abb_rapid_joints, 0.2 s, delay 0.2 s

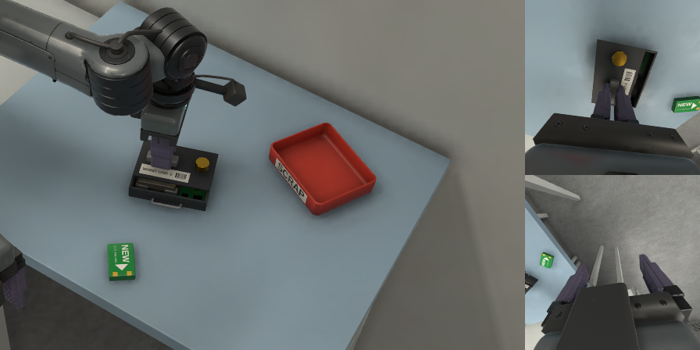R joints 17 -6 -53 93 30 -110 24, 386 69 148, 0 0 -100, 0 -100 0, 94. L joints -9 4 20 100 65 -98 128, 292 452 39, 0 0 -100, 53 -85 0, 13. Torso joints 548. Base. Camera 835 -160 975, -34 56 -76, 75 64 13
T_ROB_R: MoveAbsJ [16.9,-5.8,-52.8,92.6,30.2,-110.0,23.6], vmax, fine, tool0;
T_ROB_R: g_MoveTo 94.0;
T_ROB_L: MoveAbsJ [-9.2,4.0,19.8,100.5,65.0,-97.5,127.8], vmax, fine, tool0;
T_ROB_L: g_MoveTo 12.8;
Set_torso [547.7];
Set_base [0.0,0.0,0.0];

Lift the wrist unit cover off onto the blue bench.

T_ROB_L: MoveAbsJ [-11.0,6.6,23.9,102.6,64.3,-101.6,125.3], vmax, fine, tool0;
T_ROB_L: g_MoveTo 0.0;
